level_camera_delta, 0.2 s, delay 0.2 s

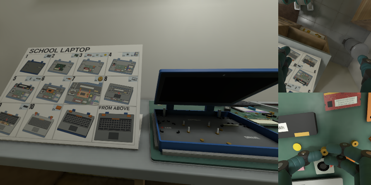R 633 124 229, 2 100 -2, -98 2 18, 4, tips 0 -13 129, 12 11 131, -12 6 129. L -400 -77 79, 0 100 0, -97 0 -25, 126, tips 0 75 145, 12 -74 147, -12 -74 147. Base. Camera 164, 0 18 98, 100 0 0

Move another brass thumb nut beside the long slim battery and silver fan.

R508519494500490500496t500502499i500496498m500500500 L500500500 B500500500
